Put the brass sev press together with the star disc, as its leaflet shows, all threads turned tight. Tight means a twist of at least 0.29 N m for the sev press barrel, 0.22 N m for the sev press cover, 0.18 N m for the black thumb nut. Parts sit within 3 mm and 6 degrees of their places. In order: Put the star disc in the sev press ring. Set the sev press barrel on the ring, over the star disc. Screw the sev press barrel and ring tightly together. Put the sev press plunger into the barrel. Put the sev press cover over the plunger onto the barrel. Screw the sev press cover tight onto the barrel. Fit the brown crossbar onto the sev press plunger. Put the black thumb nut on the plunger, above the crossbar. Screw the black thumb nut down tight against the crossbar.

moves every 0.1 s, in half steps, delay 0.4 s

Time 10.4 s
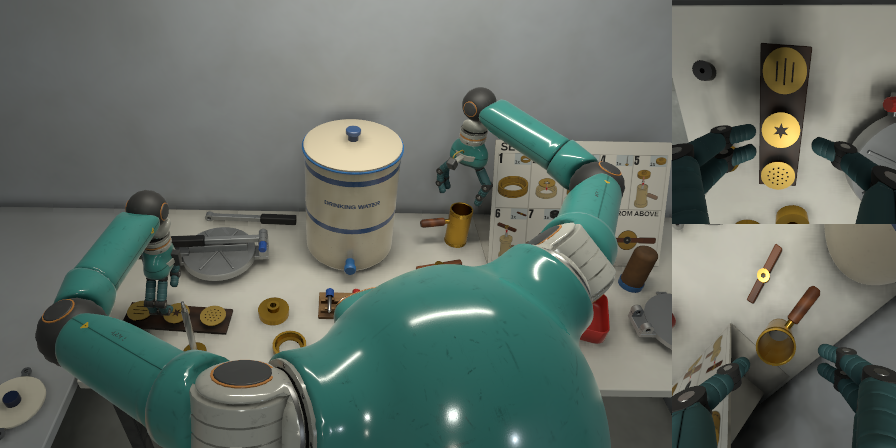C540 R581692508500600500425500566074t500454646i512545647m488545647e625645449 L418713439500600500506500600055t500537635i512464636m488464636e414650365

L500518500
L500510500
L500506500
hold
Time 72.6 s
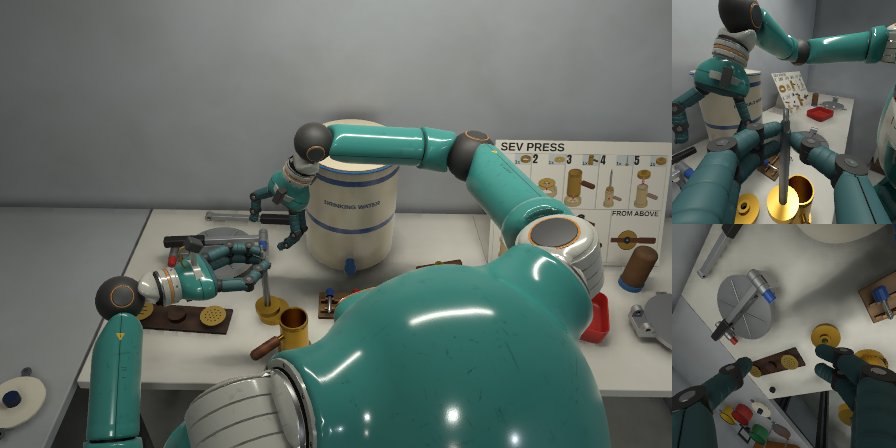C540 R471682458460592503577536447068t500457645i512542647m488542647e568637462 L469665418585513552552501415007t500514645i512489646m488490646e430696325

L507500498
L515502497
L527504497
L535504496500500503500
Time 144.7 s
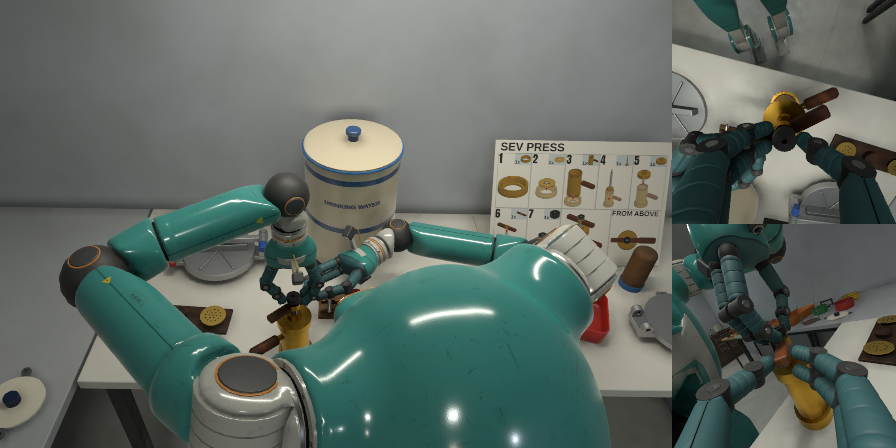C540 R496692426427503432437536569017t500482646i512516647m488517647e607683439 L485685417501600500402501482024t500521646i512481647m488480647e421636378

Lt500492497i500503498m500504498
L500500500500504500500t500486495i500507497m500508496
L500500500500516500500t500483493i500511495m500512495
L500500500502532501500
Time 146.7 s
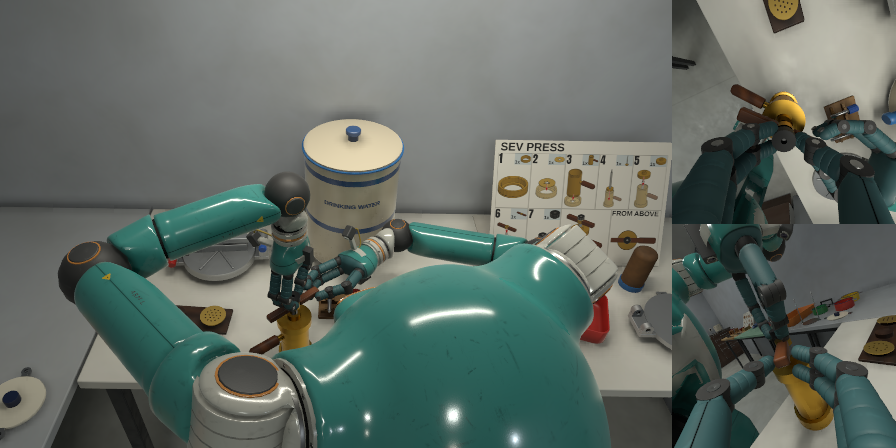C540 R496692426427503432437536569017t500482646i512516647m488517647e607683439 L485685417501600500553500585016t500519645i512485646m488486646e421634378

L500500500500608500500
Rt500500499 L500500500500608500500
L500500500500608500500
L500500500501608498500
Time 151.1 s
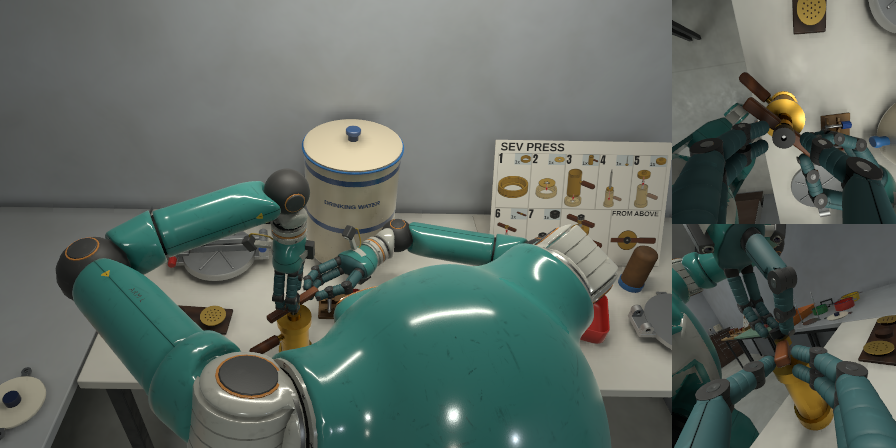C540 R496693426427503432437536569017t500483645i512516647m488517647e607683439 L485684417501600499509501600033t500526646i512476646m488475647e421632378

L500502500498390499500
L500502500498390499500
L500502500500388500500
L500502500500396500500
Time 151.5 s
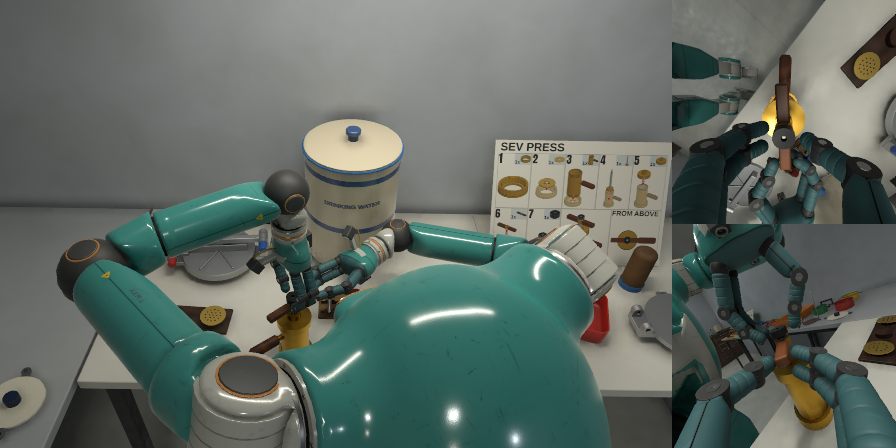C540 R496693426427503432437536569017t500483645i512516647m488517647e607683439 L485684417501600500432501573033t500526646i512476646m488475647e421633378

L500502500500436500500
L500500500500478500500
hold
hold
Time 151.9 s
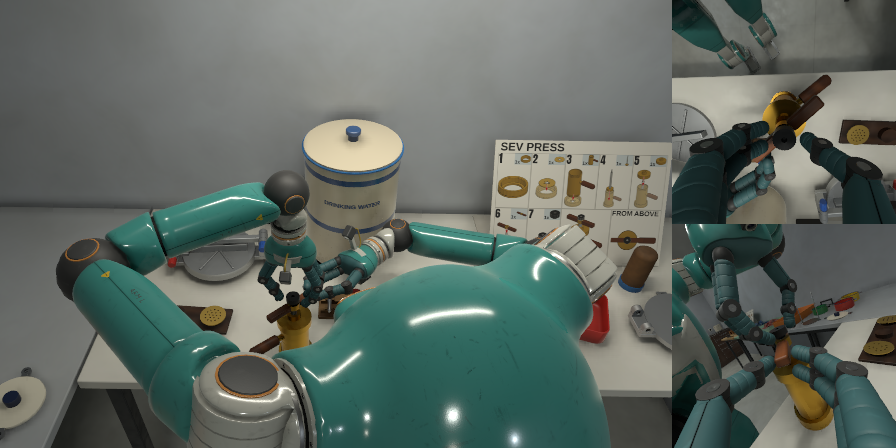C540 R496692426427503432437536569017t500483645i512516647m488517647e607683439 L485685417501600500400501499033t500526646i512476646m488475647e421633378

Lt500495500i500504500m500505500
hold
Lt500495500i500504500m500505500
Lt500495500i500505500m500506500
Lt500495500m500505500
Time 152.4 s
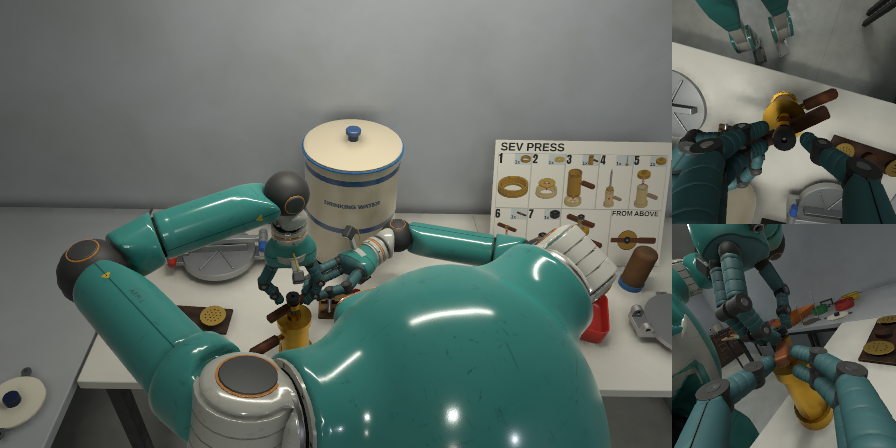C540 R496692426427503432437536569017t500483645i512516647m488517647e607683439 L485685417501600500402501480033t500526646i512476646m488475647e421633378

Lt500500499i500504500m500506500
Li500505500m500506499
Lt500501499m500501499
Li500505500
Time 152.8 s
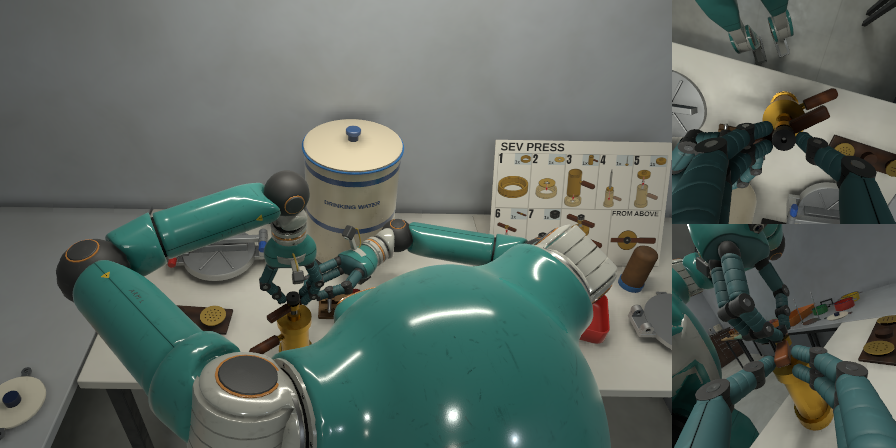C540 R496692426427503432437536569017t500483645i512516647m488517647e607683439 L485685417501600500402501480023t500521646i512481646m488481647e421633378

Lt500496499i500501499m500503499
Lt500490497i500505498m500508498
hold
L500500500500502500500t500490497i500507498m500508498
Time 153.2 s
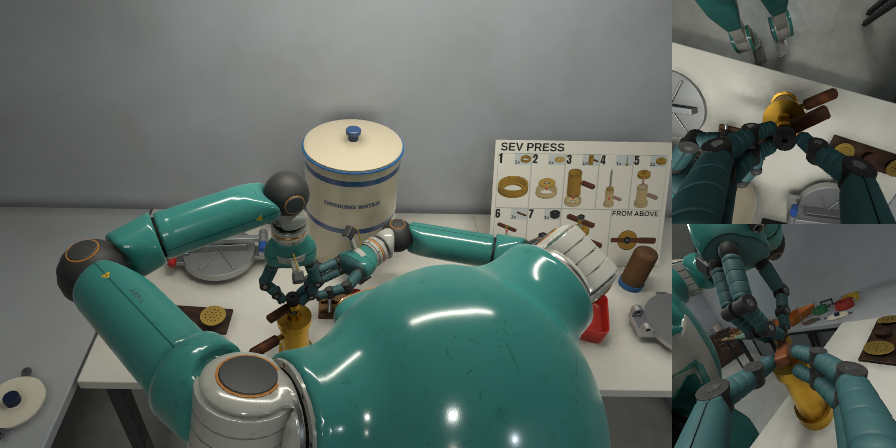C540 R496693426427503432437536569017t500483645i512516647m488517647e607683439 L485685417501600500402501480020t500522645i512485647m488485647e421633378

L500500500500516500500i500507497m500508497
L500500500500534500500t500489497i500508497m500509497
L500500500500554500500t500489496
L500500500500574500500
L500500500500592500500
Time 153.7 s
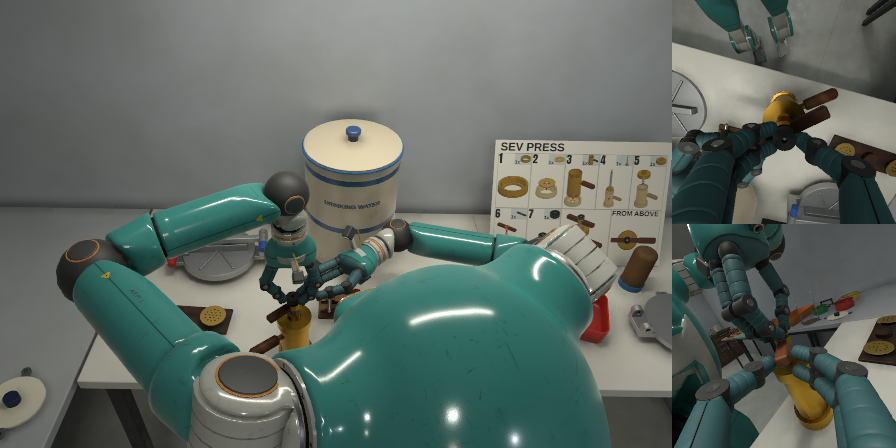C540 R496692426427503432437536569017t500483645i512516647m488517647e607683439 L485685417501600500402501481017t500520645i512485647m488486647e421633378

L500500500500602500500
L500500500502608501500
L500500500502610501500
L500500500500608500500
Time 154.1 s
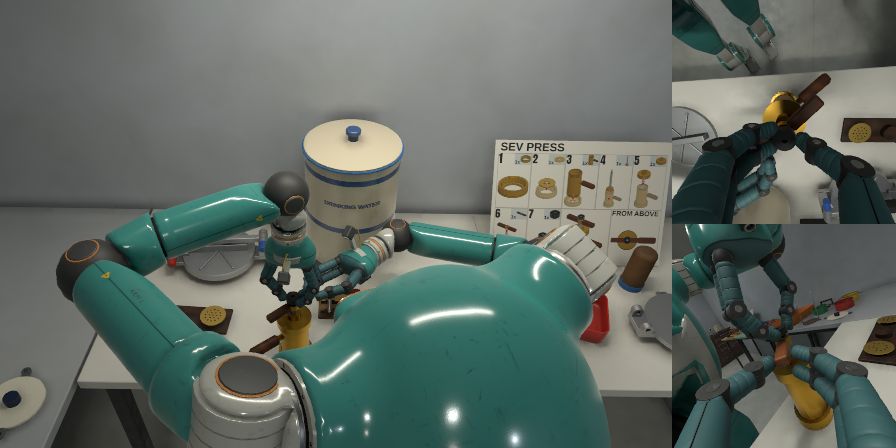C540 R496692426427503432437536569017t500483645i512516647m488517647e607683439 L485685417501600499402502520017t500520645i512486646m488486647e421633378

L500500500500608500500
L500500500502608501500
L502500501502608501500
Rt500499500 L502500501500608500500
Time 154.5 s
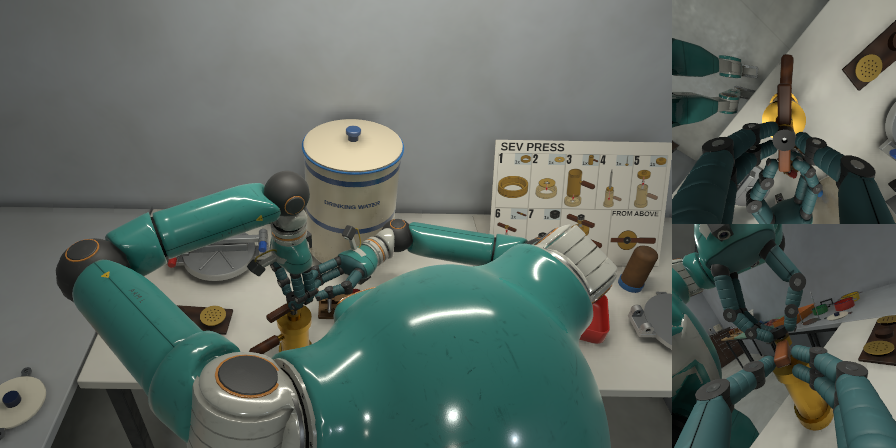C540 R496692426427503432437536569017t500483645i512516647m488517647e607683439 L485685417501600500446501584017t500520645i512486646m488486647e421633378

L500500500500608500500
L500500500500608500500
L500500500502608501500
Rt500501500 L500500500503608500500
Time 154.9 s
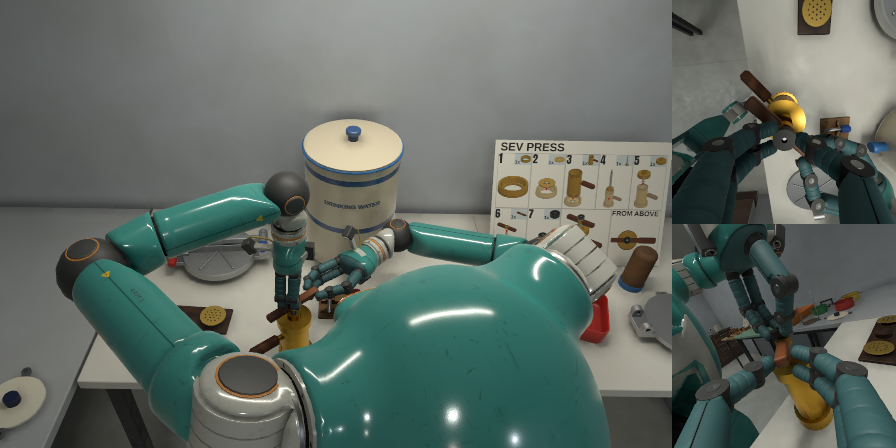C540 R496692426427503432437536569017t500483645i512516647m488517647e607683439 L485685417501600500524500597017t500520645i512486646m488486647e421633378

L500500500500608500500
L500500500500608500500
L501500498500608500500
L501500498500608500500
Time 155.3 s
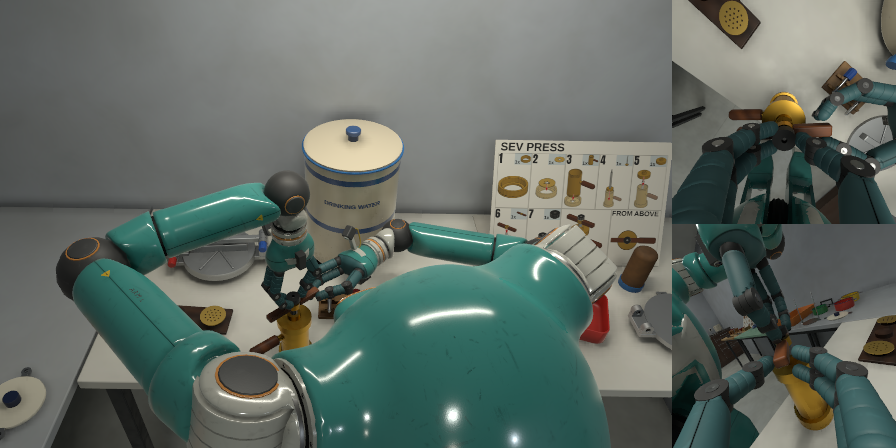C540 R496693426427503432437536569018t500482645i512516647m488517647e607683439 L485685417501600500588500548017t500520645i512486646m488486647e421632378

L500500500500608500500
L500500500500608500500
Rt500501500 L500500500502608501500m500510496
L500500500502608501500
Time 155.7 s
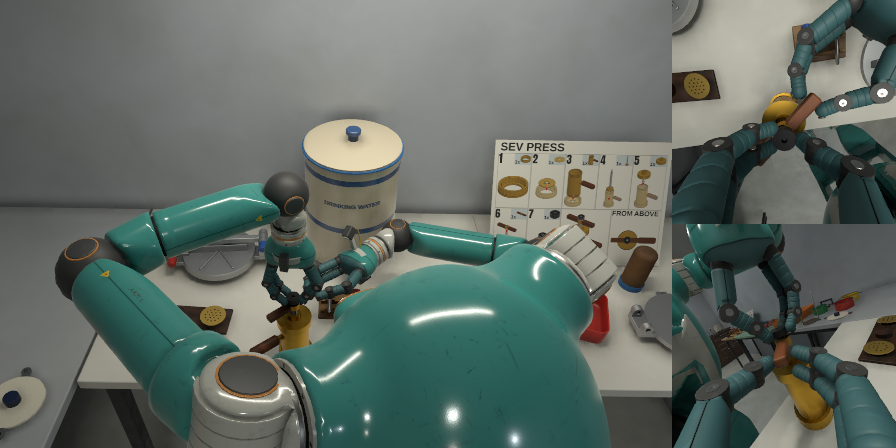C540 R496692426427503432437536569017t500482646i512516647m488517647e607683439 L485685417501600500595499469017t500520645i512486646m488486647e421632378

L500500500500608500500
Rt500501500 L500500500500608500500
L500500500500608500500
L500500500500608500500t500489496
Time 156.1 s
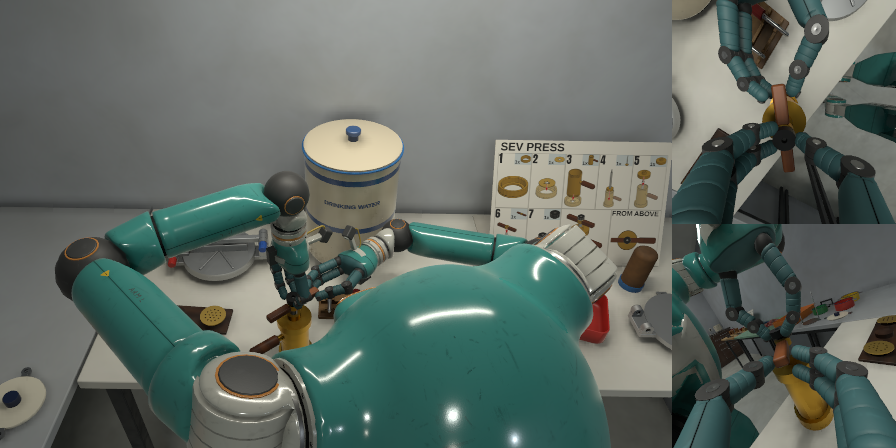C540 R496693426427503432437536569017t500482646i512516647m488517647e607683439 L485685417501600500543500410017t500520645i512486646m488486647e421632378

L500500500500602500500i500508497m500511496
L500500500500562500500t500488496
L500500500500522500500i500509497
hold
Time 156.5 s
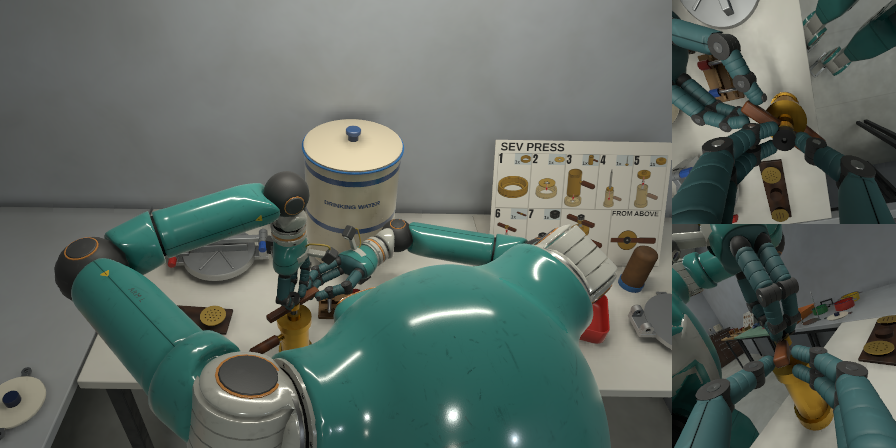C540 R496692426427503432437536569017t500482646i512516647m488517647e607683439 L485685417501600500463501407017t500520645i512486646m488486646e421632378

Rt500501499
Lt500490497i500507498m500509497
L500500500500496500500t500497499i500502499m500503499
L500500500500492500500t500501500i500499500m500499500
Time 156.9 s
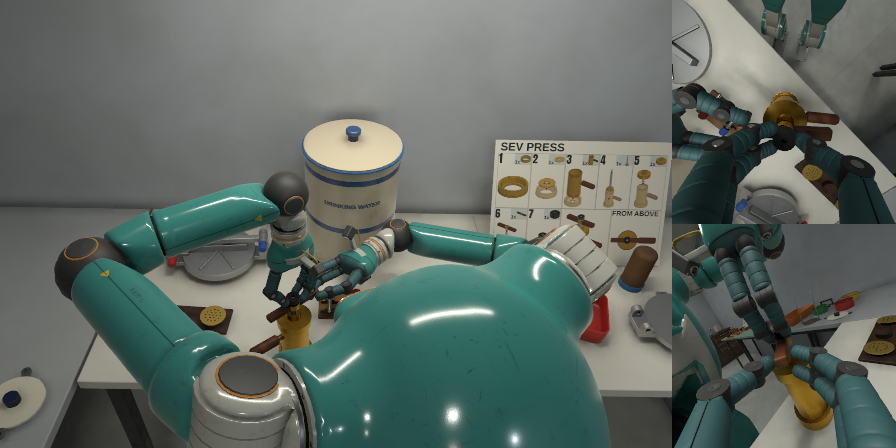C540 R496692426427503432437536569017t500482646i512516647m488517647e607683439 L485685417502600500424501435017t500520645i512486646m488486646e421632378

L500500500500486500500t500502500i500498500m500498500
L500498500500480500500t500503500i500497500m500497500
L500496500500466500500t500504500i500496500m500496500
L500496500500450500500t500505500i500492500m500491500
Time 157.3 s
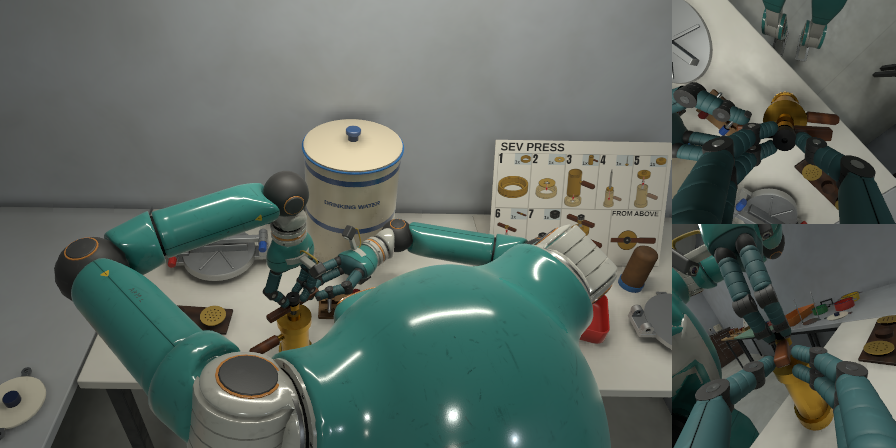C540 R496692426427503432437536569016t500483645i512516647m488517647e607683439 L485685417502600500425501434018t500520645i512485647m488486647e421632378

L498498499500424500500t500502500m500493500
Rt500500501 L498498499500400500500e498492499
L500498500498392499500
L500500500498390499500
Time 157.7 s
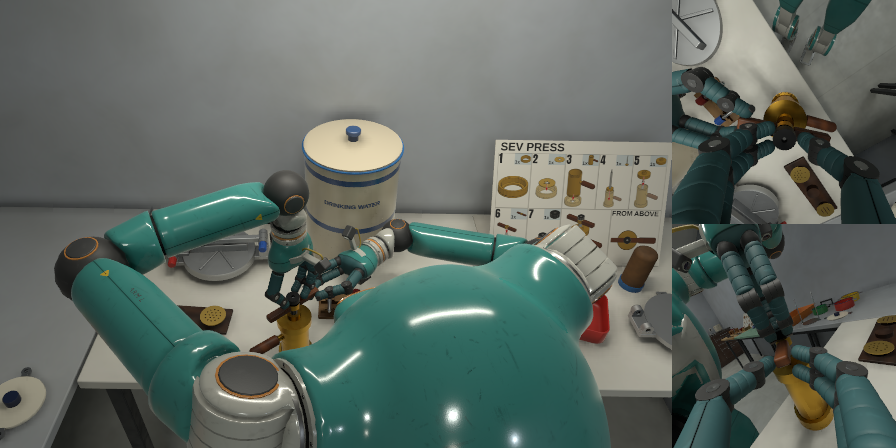C540 R496692426427503432437536569016t500483645i512516647m488517647e607683439 L485685417502600500441501419025t500524646i512482647m488482647e421632378

L500500500498388499500
L500500500500390500500
L500500500500390500500
Rt500500499 L500500500500388500500
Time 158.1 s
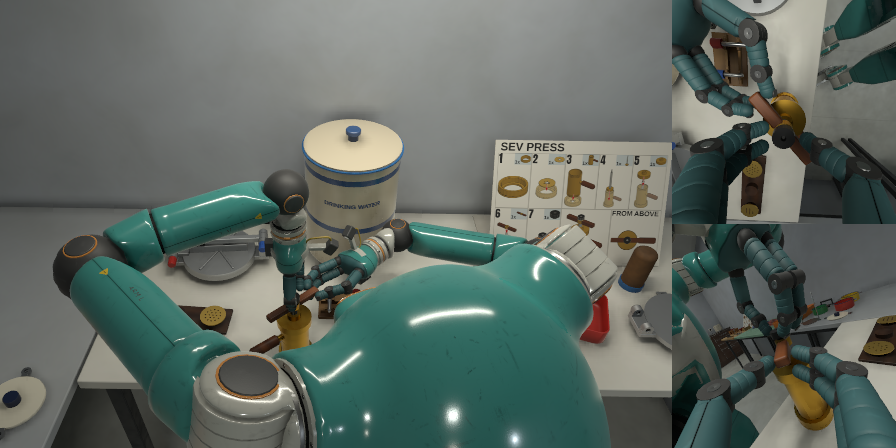C540 R496692426427503432437536569017t500482646i512516647m488517647e607683439 L485684417502600500511500401033t500526646i512476647m488476647e420631378

L500500500500388500500
L500500500498388499500e500494500
L500500500498390499500
L500500500500390500500
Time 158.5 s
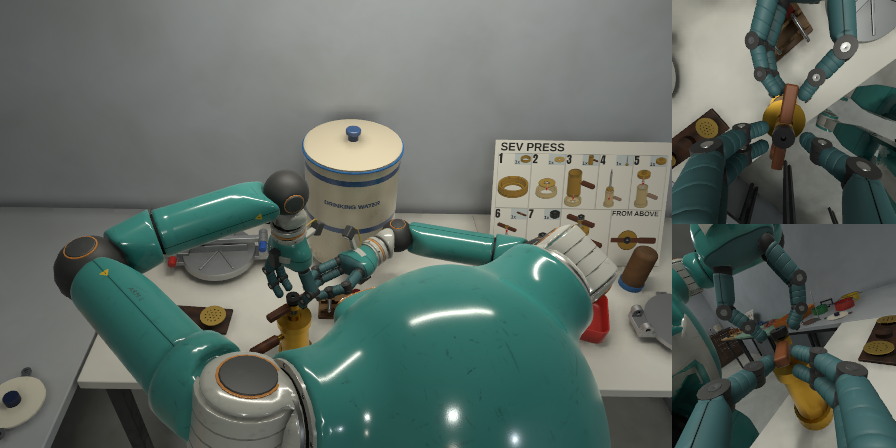C540 R496693426427503432437536569017t500482646i512516647m488517647e607683439 L485684417501600500581499441033t500526646i512476647m488476647e421631378

L500500500500388500500
L500500500500390500500
L500500500500390500500
L502500501498390499500
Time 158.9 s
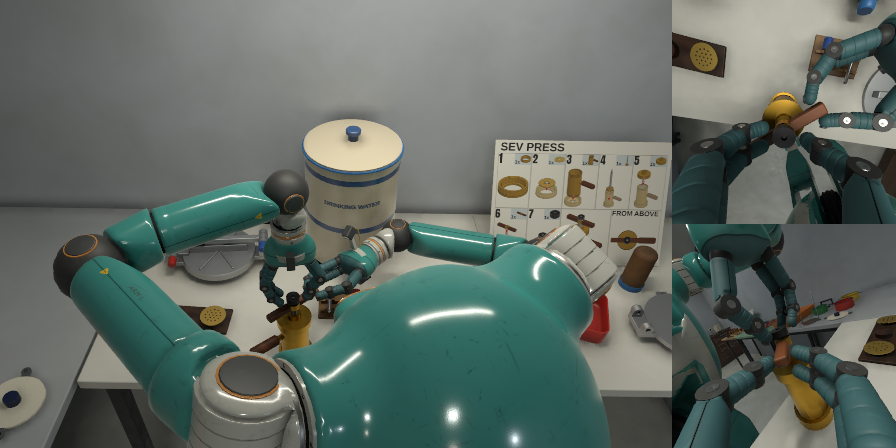C540 R496692426427503432437536569017t500482645i512516647m488517647e607683439 L485684417501600500598499521033t500526646i512476647m488476647e421631378

L502500501498390499500
L500500500500388500500
L500500500500388500500e498494499
L500500500500390500500
